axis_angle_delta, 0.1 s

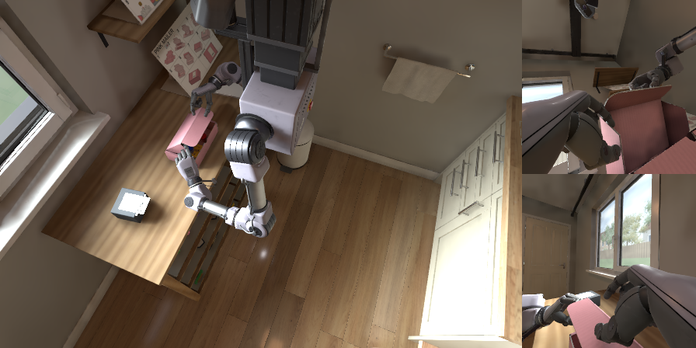R 381 -41 217, -10 76 -64, 70 51 50, 25, tips 15 18 125, 23 74 126, 5 44 74, -11 40 66, -27 37 59. L 396 113 125, 70 -68 -23, -17 16 -97, 16, tips 14 -25 124, 22 -69 126, 5 -43 71, -11 -40 63, -27 -38 56. Base. Camera -195 674 1286, 18 -43 -88, -94 -35 -2

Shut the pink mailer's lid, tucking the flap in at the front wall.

right position: 0.6 1.5 -0.5; rotation: -0.53 0.69 -0.49 4.1; gripper: 2.6; thumb: 0.0 0.0 0.0; index: 0.0 0.0 0.0; middle: 0.0 0.0 0.0; ring: 0.0 0.0 0.0; little: 0.0 0.0 0.0
left position: 0.0 0.0 0.0; rotation: -0.88 0.10 -0.46 0.2; gripper: 1.5; thumb: 0.2 0.0 0.0; index: 0.0 0.2 0.0; middle: 0.0 0.0 0.0; ring: 0.0 0.0 0.0; little: 0.0 0.0 -0.1
